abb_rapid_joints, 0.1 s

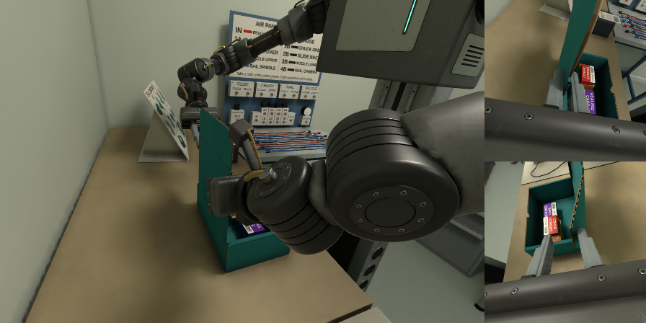R joints 50 45 -70 92 -44 19 38, 501 -141 174, 2 85 -52, 100 -2 0, 35. L joints 66 38 -99 80 -20 36 48, 543 104 183, -4 -91 -42, -100 4 1, 8. Torso joints 932. Base. Camera 689 432 394, -43 -80 -41, -90 43 10
T_ROB_R: MoveAbsJ [49.7,44.9,-69.7,91.5,-44.3,19.5,37.5], vmax, fine, tool0;
T_ROB_R: g_MoveTo 35.4;
T_ROB_L: MoveAbsJ [66.0,38.0,-98.8,80.2,-19.6,36.1,47.8], vmax, fine, tool0;
T_ROB_L: g_MoveTo 8.0;
Set_torso [931.5];
Set_base [0.0,0.0,0.0];

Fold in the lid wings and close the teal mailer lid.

T_ROB_R: MoveAbsJ [47.7,45.3,-69.2,97.0,-43.3,15.0,39.9], vmax, fine, tool0;
T_ROB_R: g_MoveTo 34.7;
T_ROB_L: MoveAbsJ [65.6,38.4,-98.2,80.7,-19.1,34.9,48.5], vmax, fine, tool0;
T_ROB_L: g_MoveTo 0.5;
Set_base [-0.1,0.0,0.0];
